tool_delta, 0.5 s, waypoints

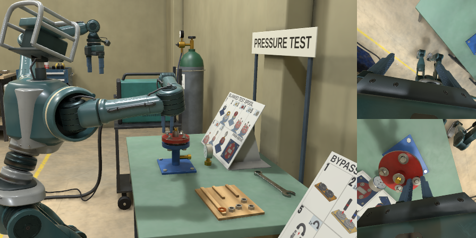R -45 345 1415, 0 100 1, -99 -1 12, 21. L -405 121 1711, 0 100 0, 65 0 -76, 110. Base. Camera 499, 0 21 98, 100 0 0

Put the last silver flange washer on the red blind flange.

R501500508500500500495 B500500500
